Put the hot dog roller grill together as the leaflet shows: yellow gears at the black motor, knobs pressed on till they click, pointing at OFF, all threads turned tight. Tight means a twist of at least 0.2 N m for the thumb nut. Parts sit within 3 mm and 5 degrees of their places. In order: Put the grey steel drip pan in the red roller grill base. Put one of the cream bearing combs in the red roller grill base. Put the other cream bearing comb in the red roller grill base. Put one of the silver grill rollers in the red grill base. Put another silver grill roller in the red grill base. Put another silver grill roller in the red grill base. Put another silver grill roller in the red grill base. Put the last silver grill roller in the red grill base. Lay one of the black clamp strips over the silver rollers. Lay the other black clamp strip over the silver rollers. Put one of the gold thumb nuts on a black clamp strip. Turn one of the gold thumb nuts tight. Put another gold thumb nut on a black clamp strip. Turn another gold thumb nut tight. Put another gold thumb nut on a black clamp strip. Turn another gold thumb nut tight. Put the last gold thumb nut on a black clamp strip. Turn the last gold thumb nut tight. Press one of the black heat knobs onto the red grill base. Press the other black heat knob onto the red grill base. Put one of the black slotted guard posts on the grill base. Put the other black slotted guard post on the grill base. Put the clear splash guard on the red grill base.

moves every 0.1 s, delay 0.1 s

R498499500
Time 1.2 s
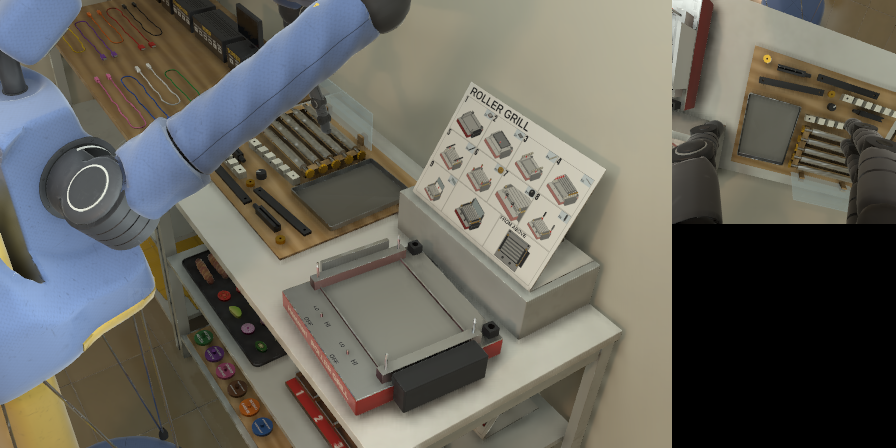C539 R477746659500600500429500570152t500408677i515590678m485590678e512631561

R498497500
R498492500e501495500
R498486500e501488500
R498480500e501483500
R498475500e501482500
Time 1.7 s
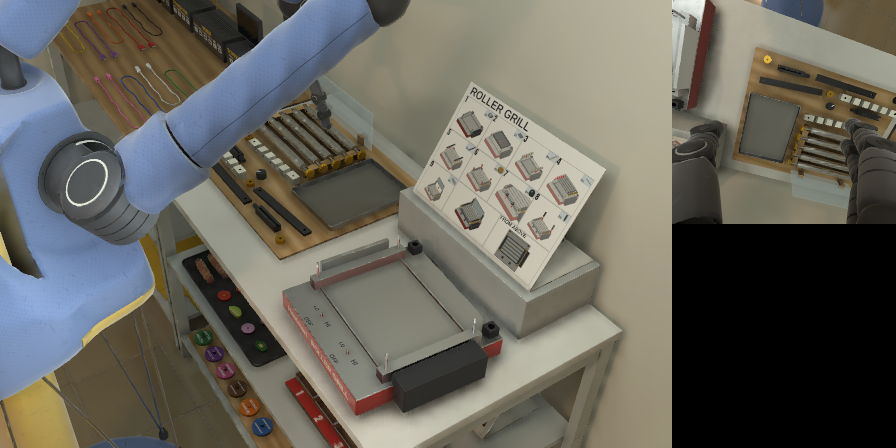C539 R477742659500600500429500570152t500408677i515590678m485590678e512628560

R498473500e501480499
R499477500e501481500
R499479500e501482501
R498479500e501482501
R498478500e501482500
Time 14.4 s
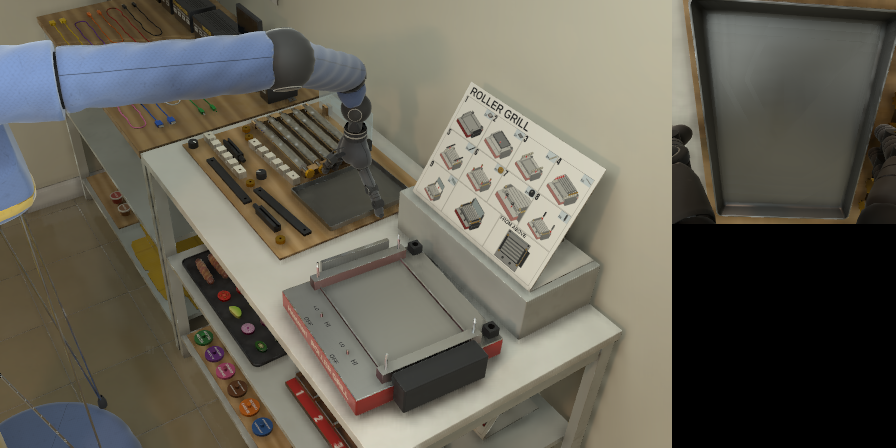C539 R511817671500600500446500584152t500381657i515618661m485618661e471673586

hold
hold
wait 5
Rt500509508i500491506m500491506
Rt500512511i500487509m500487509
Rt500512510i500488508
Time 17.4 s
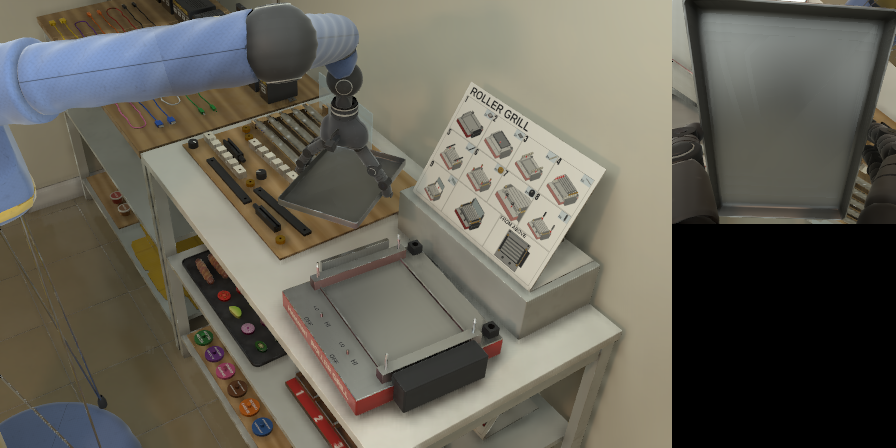C539 R504764608501600501408500540152t500392666i515610665m485610665e472631514

R506485434499478500500e485497445
R511489436499477500500e485504448
R515493438499477500500e486522447
R520500441499476500500e488534452
R526508442499475500500t500517509m500483509
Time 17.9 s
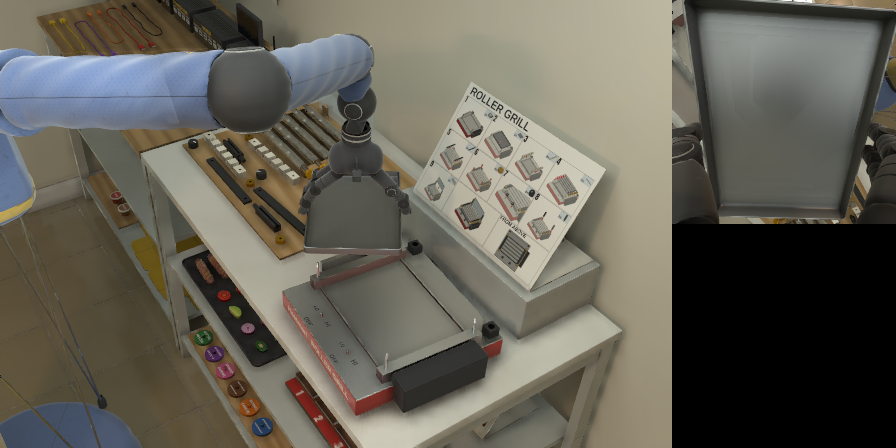C539 R511760574500600501400500496152t500392666i515610665m485610665e464637483

R529517450499476500500e493525476
R528524462499480500500e498523488
R525530470499483499500e502519498
R523539477499486499500e505516505
R519549482500489499500e509516514
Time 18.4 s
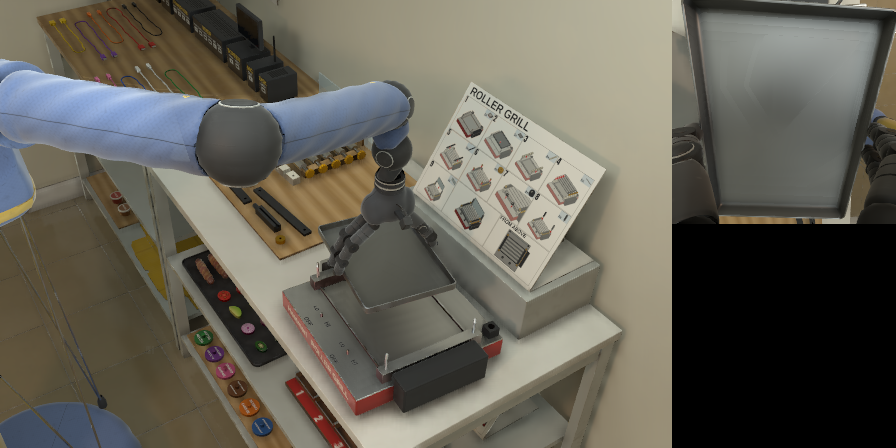C539 R526776554499600500409499459152t500391666i515609665m485610665e463648477

R513549489500493499500e509524513
R506541495500497498500e506530507
R501525498e503523503
hold
R498497501
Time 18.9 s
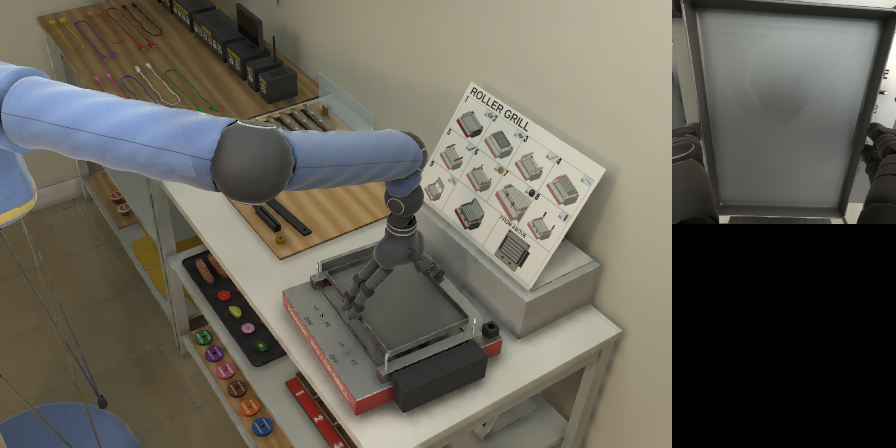C539 R530795551499600499412499453152t500391666i515609665m485610665e465657480

Rt500517508i500483508m500483508
hold
hold
hold
hold
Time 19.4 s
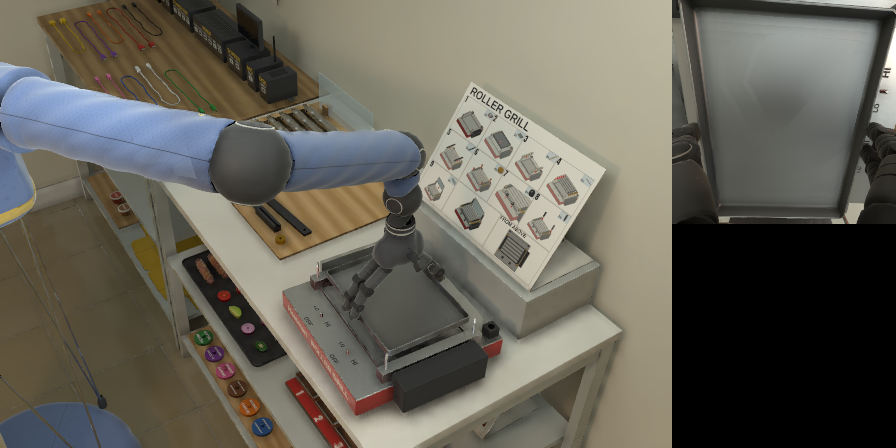C539 R530795551500600500412500453152t500390665i515608666m485608666e465657480

hold
hold
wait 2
R495501497e500508499
R492506495499500500500e499514496
R493511495e501513500
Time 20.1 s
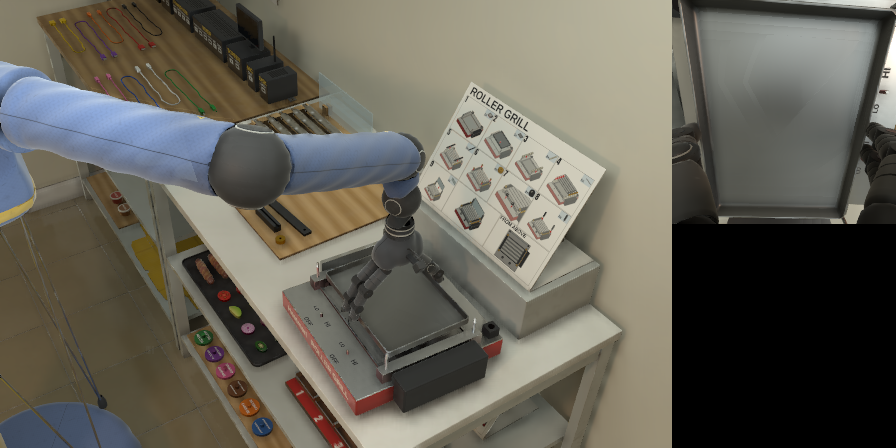C539 R529796550500600499411499453152t500390665i515608666m485608666e465660478

R496513499
R499511501
R498509501
R499504501
R498503500
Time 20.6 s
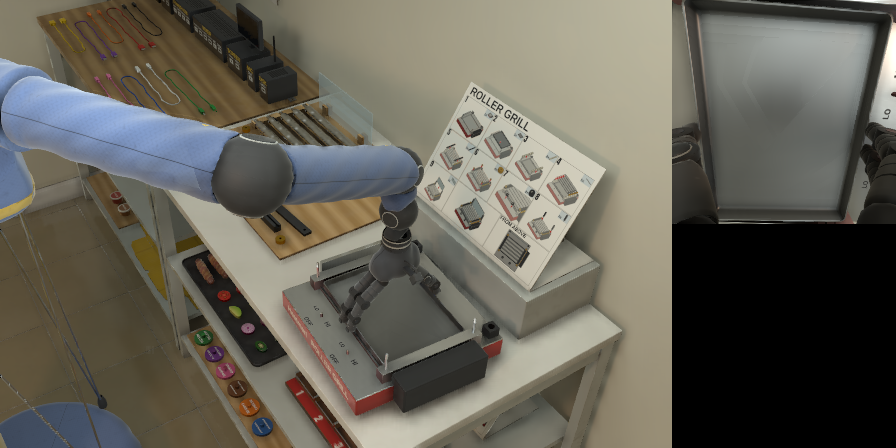C539 R528803550499600499411499454152t500390665i515608666m485608666e465663480

hold
hold
hold
R498500500t500509505i500493504m500493504
Rt500501500i500500501m500500501
Rt500499499i500502499m500502499
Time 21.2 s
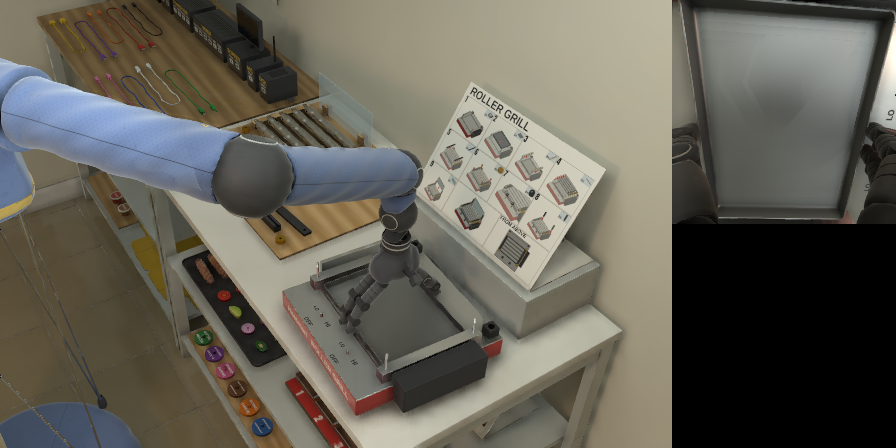C539 R528804549500600499411499454152t500389663i515609666m485609666e466663480

Rt500498498i500503498m500503498
Rt500496497i500504497m500504497
Rt500493493i500507496m500507496
Rt500493494i500507496m500507496
Rt500496496
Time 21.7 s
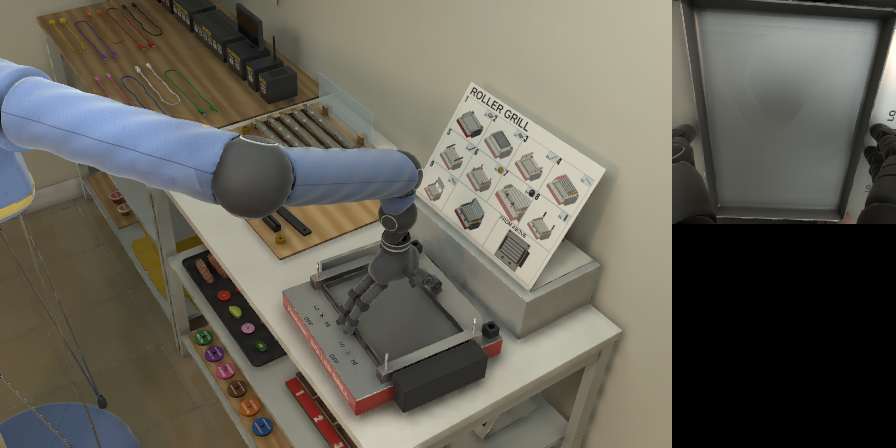C539 R528804549500600499412499453152t500382657i515616662m485616661e465663480

Rt500499499
hold
R499493500
R499483500
R498482500
R498489500
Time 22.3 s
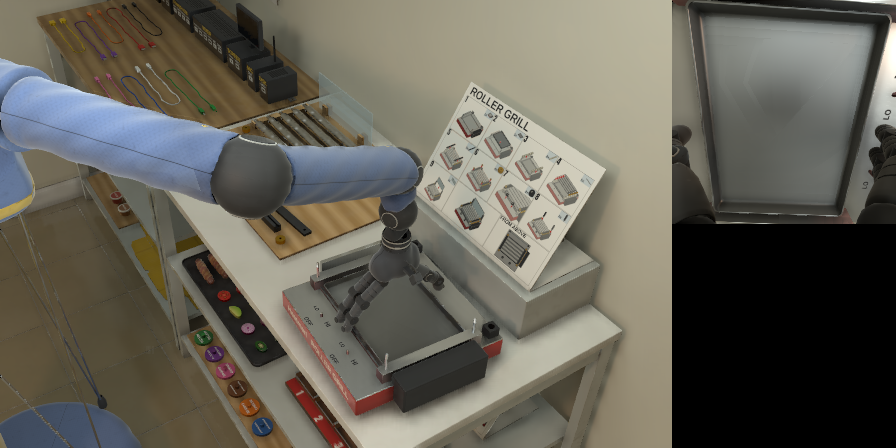C539 R528800549500600499411499453152t500381656i515618660m485618660e465662478

hold
hold
hold
hold
R498481501t500504504i500495502m500495502
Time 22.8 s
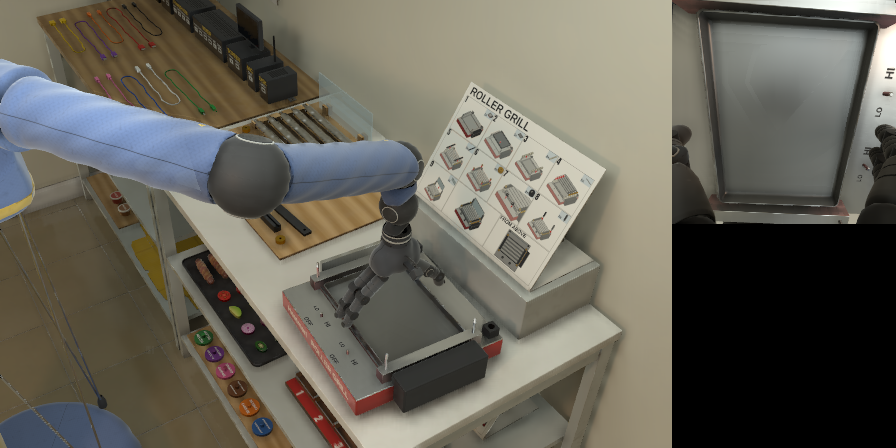C539 R528799549500600499412499453152t500381656i515618660m485618660e465662478

R496463504t500512511i500487509m500487508
R492458515t500512510i500487508m500488508
R487463528t500513510i500489508m500488508e505488511
R481472542499499501500t500513509i500487509m500487509e511488523
R476480553499498501500t500511508i500489508m500488508e514491530
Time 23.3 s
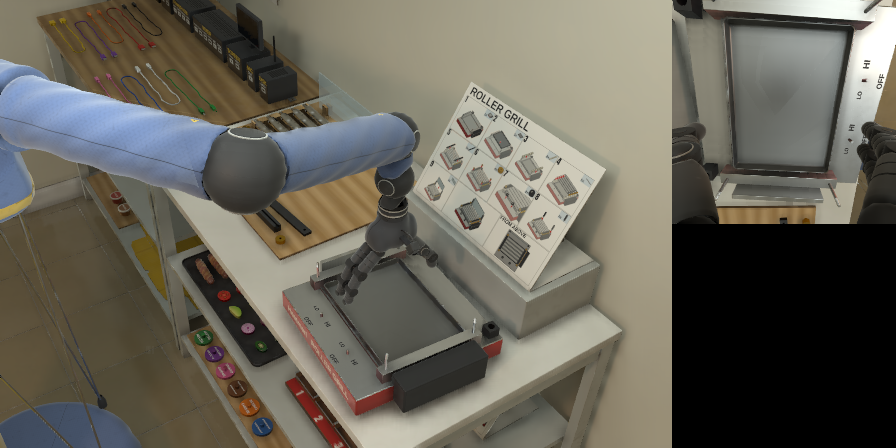C539 R524783558500600499412500453152t500395668i515604670m485604669e465655480

R473488559500498500500t500511507i500488507m500489507e515495534
R472494558500498500500t500511504i500486504m500488504e515497537
R472497558t500511502i500486502m500488502
R472499559501498501500i500489501m500489501
R472502559t500502500i500488500m500487500
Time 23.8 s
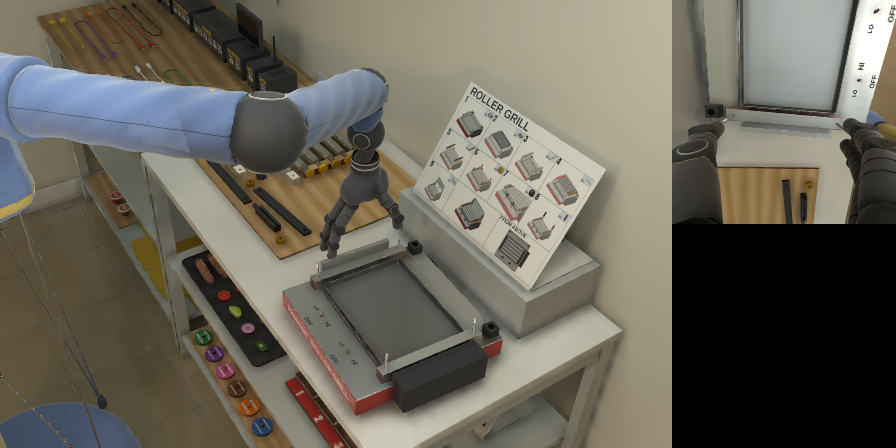C539 R511779589500600498413500451149t500413677i515583678m485585678e473653500

R472505558501498500500t500502500i500488500m500488500e512503546
R473506558t500510500i500489500m500488500
R473505558500498500500t500511500i500489500m500488500
R473506558t500510500i500489500m500488500
R473508558501498500500t500508500i500489500m500488500e506508551
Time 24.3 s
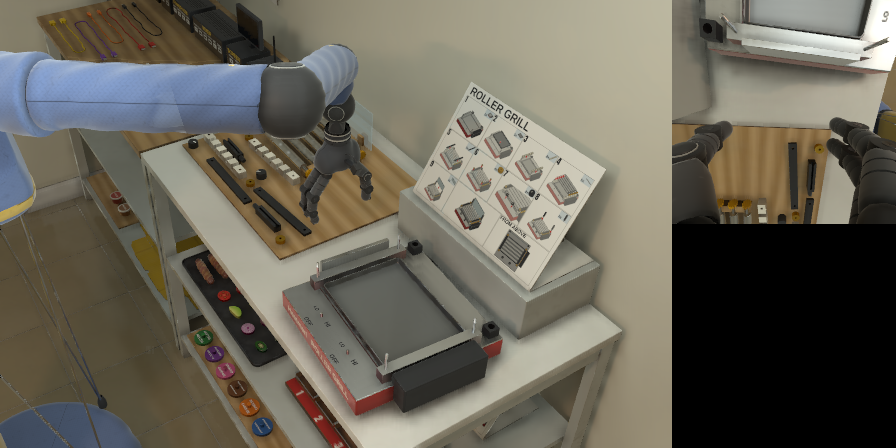C539 R498782617500600499415499448123t500422677i515568678m485568678e477655521

R472510557t500509500i500489500m500488500e504507551
R472510558501498500500t500509500i500488500m500488500
R472512557t500510500i500488500m500488500
R473511557501499500500t500510500i500488500m500488500
R473511557501498500500t500510500i500488500m500488500e494512555
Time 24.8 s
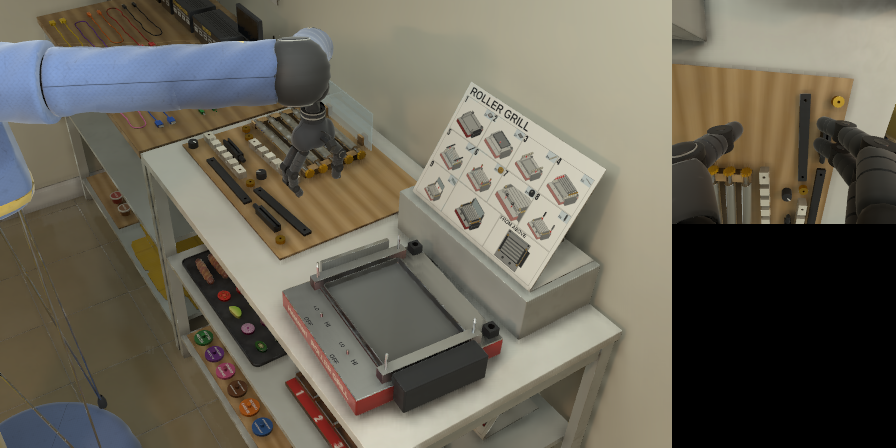C539 R482789652500600499416499445089t500437677i515549678m485548678e478661557

R473512556t500510500i500488500m500488500
R473512557501498500500t500510500i500488500m500488500
R473512557t500511500i500488500m500488500
R474513554501499499500t500511500i500494500m500495500
R476512550501499499500t500512500i500495500m500495500e482513550
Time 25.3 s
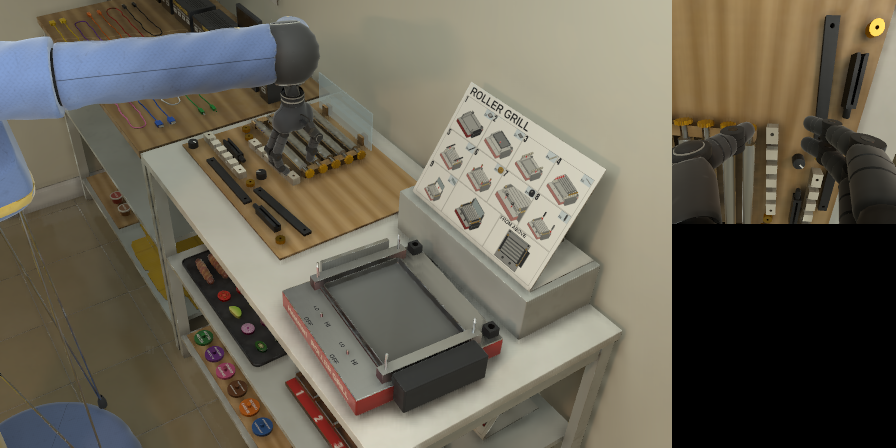C539 R468796683499600499418499443056t500453677i515531678m485531678e471668587

R481508539t500512500i500497500
R486506527501499499500t500513500
R493503513t500504499i500496499m500497499
Rt500509497i500492498m500492498
R499498499t500503500i500501500m500500501
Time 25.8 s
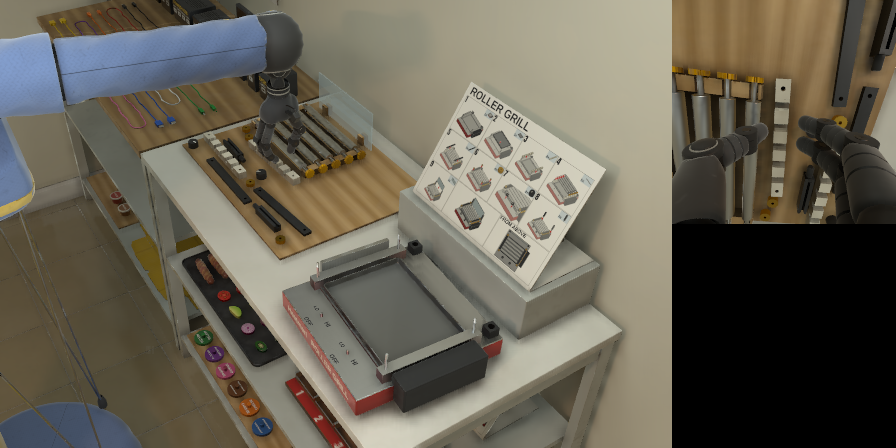C539 R461801698500600500419500442036t500468677i515526678m485527678e465671600

Ri500502501m500502501
Ri500504501
hold
hold
hold
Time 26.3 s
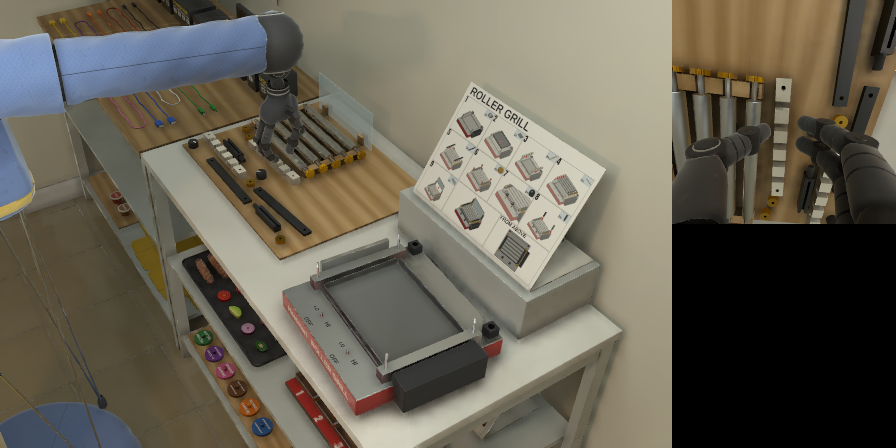C539 R461800698500600500419500442034t500471677i515527678m485527678e466671600

R491506512
R483513524
R480517526499500500500
R485517520
R491518511
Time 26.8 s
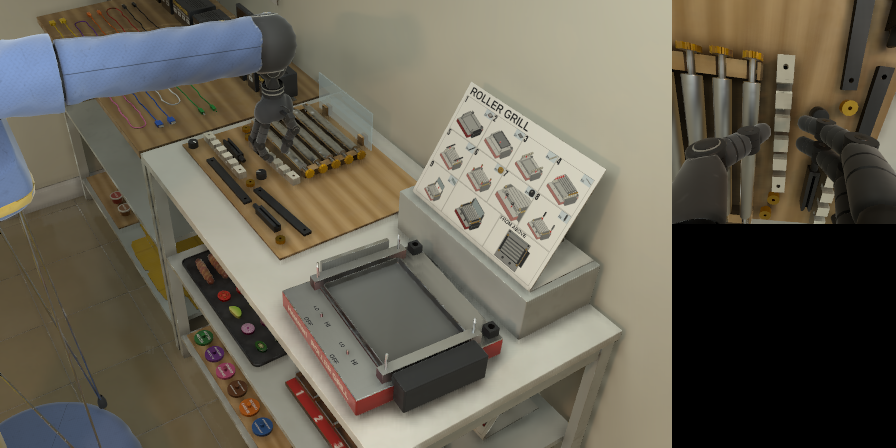C539 R456807707500600499419499442034t500471677i515527678m485527678e459677610

R496515503
R499509498
R499502499
hold
hold
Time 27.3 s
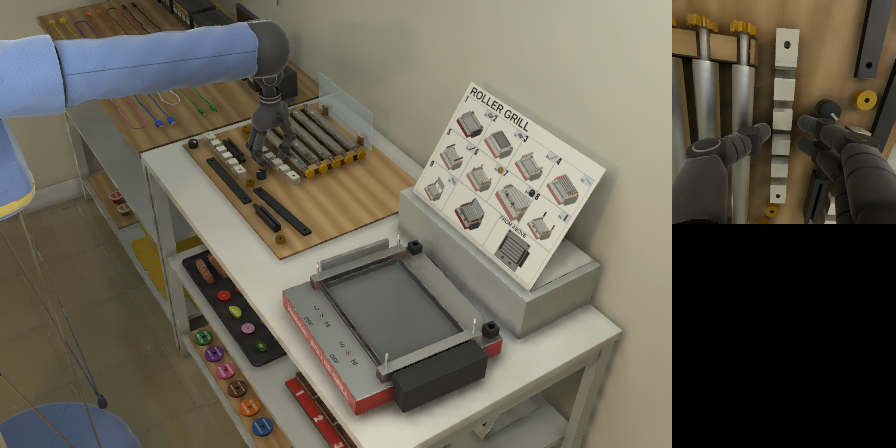C539 R455812709500600499419499442034t500471677i515527678m485527678e458680611

hold
hold
hold
Rt500505500i500496500m500495500
Rt500506500i500495500
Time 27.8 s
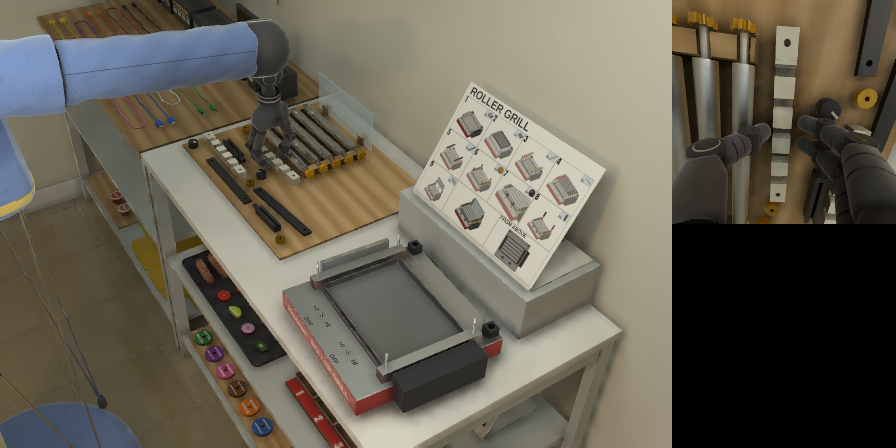C539 R454812709500600499419500442032t500472677i515527678m485527678e458680611

Rt500506500i500495500m500495500
Rt500506500i500495500m500495500
Rt500500499i500495500m500495500
Rt500499500i500495500m500495500
Rt500506498i500497499m500497499
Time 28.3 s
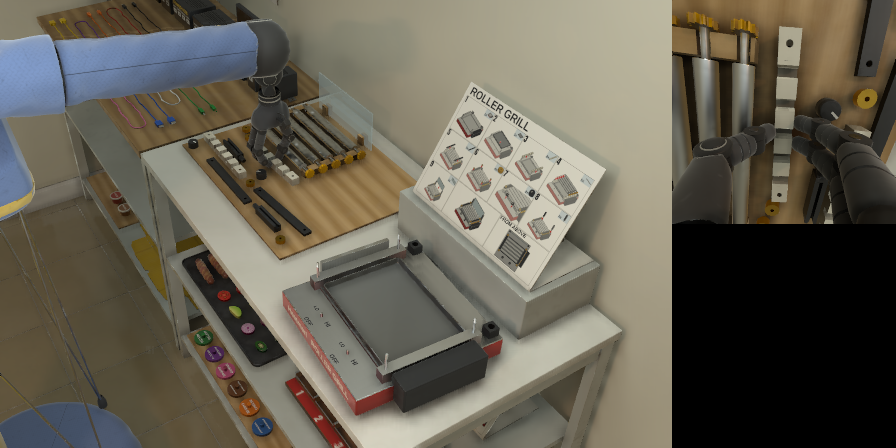C539 R454812709500600499419500442021t500476677i515520678m485520679e458680611

Rt500517495i500492497m500492497
Rt500525490i500486494m500486494
Rt500525489i500483493m500482493
R499496500t500524489i500481492m500481492
R499482499
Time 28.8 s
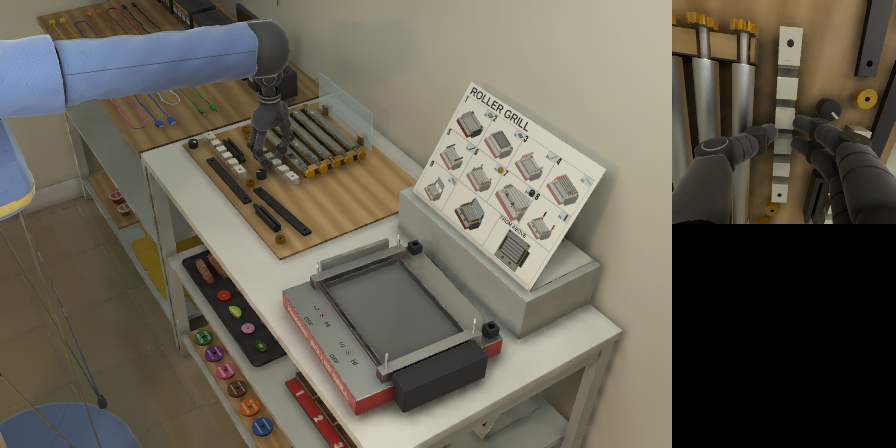C539 R454812709500600499419500442017t500481676i515520678m485519678e458679611

R499468497500501500500
R502460486500505500500
R506460472500510500500
R510465458499516500500e520481459
R513471449499520500500e520473457
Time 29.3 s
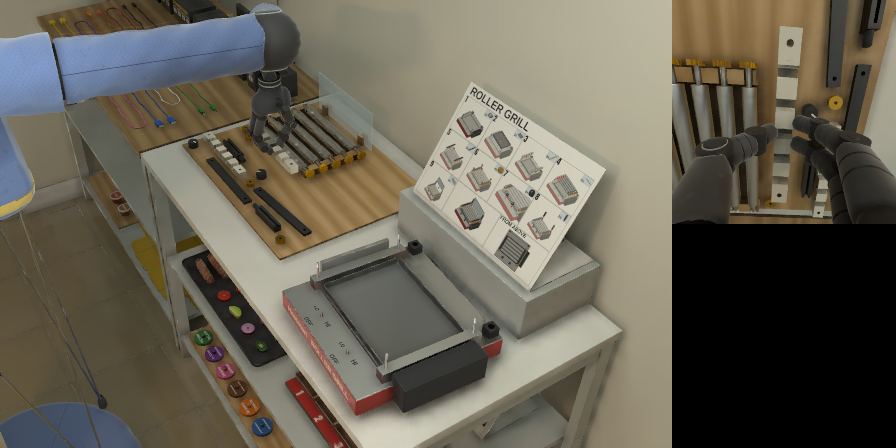C539 R457794697501600500411501454016t500480676i515519678m485519678e467669597

R514477444499522500500
R514481442499522501500
R514485440499523501500e517494442
R515487440500523501500
R515489440500523501500
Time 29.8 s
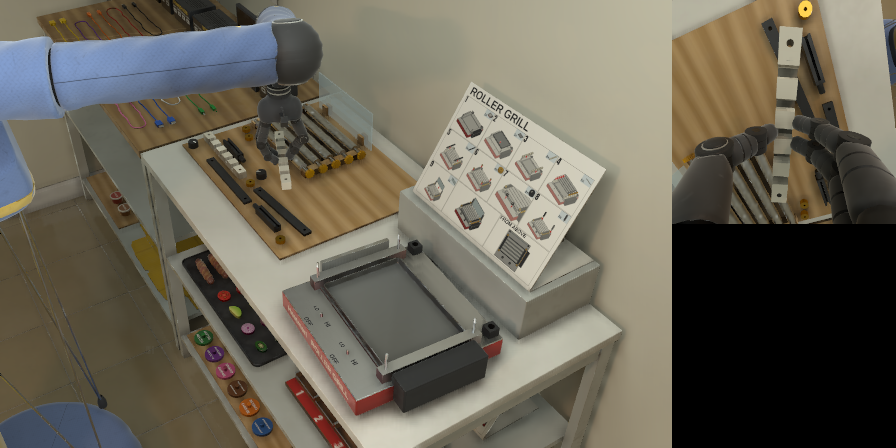C539 R466784666501600501400501494016t500480676i515519678m485519678e477661566

R514490439499523501500
R514491439499524500500
R515492440499524500500
R515494440499523501500
R515494440499523501500e496493441
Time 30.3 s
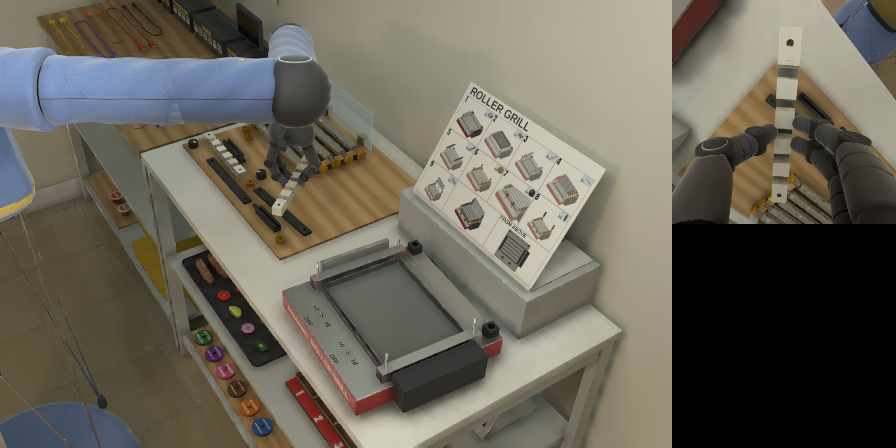C539 R475781633500600501408500538016t500480676i515519678m485519678e479662531

R514494439499523500500e493493441
R514494440499523500500e490500441
R514496439499523500500e487503441
R515496440500523500500e483502443
R514496443500522501500e482501446
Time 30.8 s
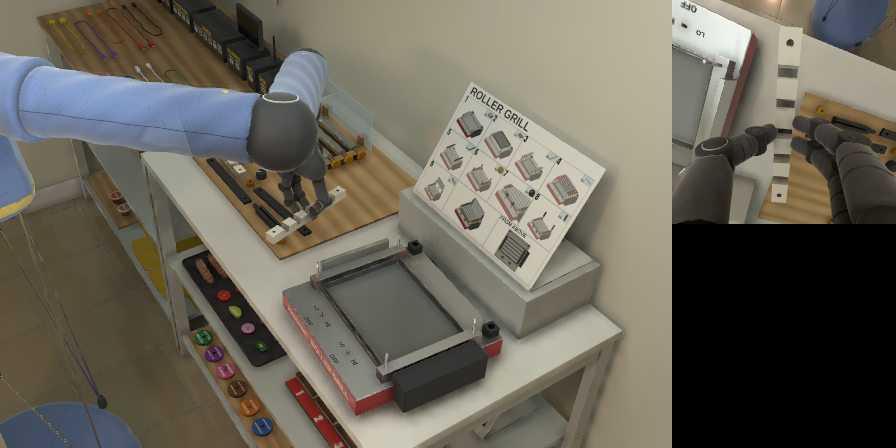C539 R483779600500600501433500574016t500480676i515519678m485519678e472660498

R512497447499520501500e483501453
R509498459499516500500
R506498472499511500500
R502499486499506500500
hold
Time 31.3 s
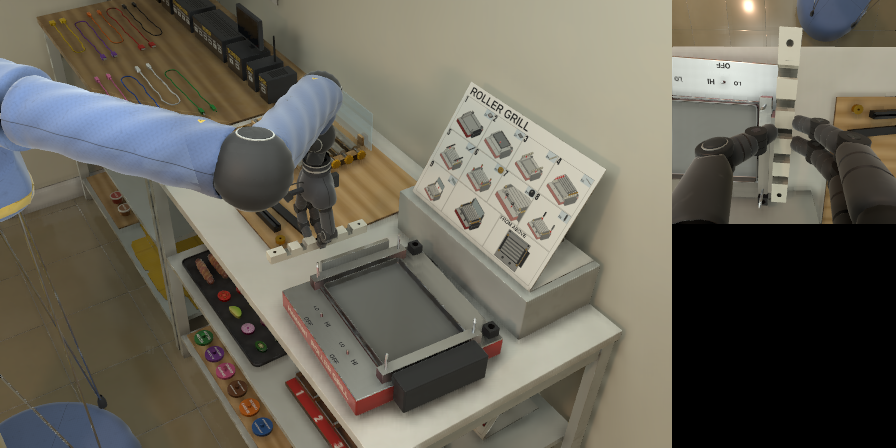C539 R488779580500600501454499589015t500481676i515519677m485519678e466661481

hold
hold
hold
hold
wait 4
R499498501
